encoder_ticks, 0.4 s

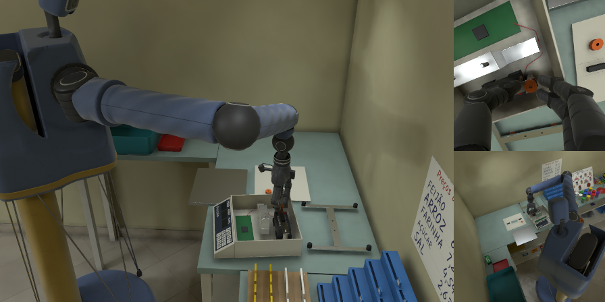R joints 102 62 -120 107 -70 -1 93, 681 -474 85, 0 0 -100, 76 65 0, 29, tips 0 -26 177, 15 25 178, -15 25 178. Torso joints 744. Base. Camera -78 -1553 1048, 39 78 -49, 89 -45 -1
3213,2754,681,3265,1252,2042,3104,29,0,-26,177,15,25,178,-15,25,178,744,0,0,2048

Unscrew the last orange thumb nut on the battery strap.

3212,2754,682,3264,1253,2043,3097,19,0,-21,177,15,19,178,-15,20,178,744,0,0,2048
